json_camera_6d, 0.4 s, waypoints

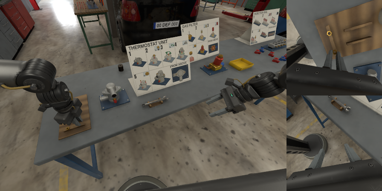R 329 62 556, -57 48 67, 15 -74 66, 64. L -316 129 560, 0 67 75, 11 -74 66, 12. Base. Head -7 48. Camera 1430, 0 -67 -74
{"right": {"position": [0.329, 0.062, 0.556], "rotation": [-0.811, -0.473, -0.345, 0.149, -0.737, 0.659], "gripper": 0.064}, "left": {"position": [-0.316, 0.129, 0.560], "rotation": [-0.994, -0.081, 0.070, 0.107, -0.742, 0.662], "gripper": 0.012}, "base": [0.000, 0.000, 0.000], "head": [-0.123, 0.838]}

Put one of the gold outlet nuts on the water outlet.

{"right": {"position": [0.329, 0.062, 0.556], "rotation": [-0.811, -0.473, -0.345, 0.149, -0.737, 0.659], "gripper": 0.064}, "left": {"position": [-0.278, 0.061, 0.549], "rotation": [-1.000, 0.012, -0.010, -0.016, -0.743, 0.669], "gripper": 0.009}, "base": [0.000, 0.000, 0.000], "head": [-0.124, 0.835]}
